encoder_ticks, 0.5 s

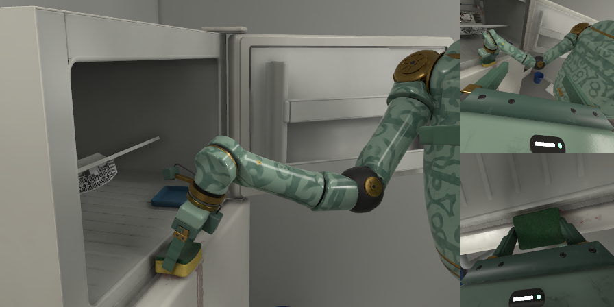R joints 43 -12 22 73 110 106 -9, 583 -323 -11, 30 -30 -91, -70 -71 1, 81. L joints 44 29 -15 101 -94 111 -78, 384 115 277, -28 -94 -19, -96 27 4, 110. Torso joints 670. Camera 880 424 365, -47 -85 -22, -88 48 0
2540,1911,2295,2879,3301,3257,1951,81,2549,2383,1883,3203,977,3307,1155,110,670

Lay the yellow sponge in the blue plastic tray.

2424,1959,2350,3118,3315,3379,1734,80,2549,2383,1883,3202,977,3307,1155,110,670
